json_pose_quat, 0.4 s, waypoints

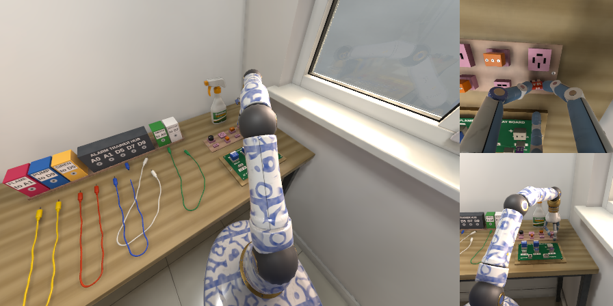R 611 -134 901, 0 0 -100, -15 -99 0, 48, tips 0 -16 147, 16 11 149, -52 30 146. Camera 17 129 1398, 66 -19 -73, -27 -96 0
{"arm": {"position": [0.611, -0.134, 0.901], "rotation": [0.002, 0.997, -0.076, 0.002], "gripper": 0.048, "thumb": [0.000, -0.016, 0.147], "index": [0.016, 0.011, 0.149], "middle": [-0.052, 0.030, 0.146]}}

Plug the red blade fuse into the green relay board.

{"arm": {"position": [0.615, -0.133, 0.907], "gripper": 0.033, "thumb": [0.000, -0.012, 0.145], "index": [0.012, 0.006, 0.147]}}
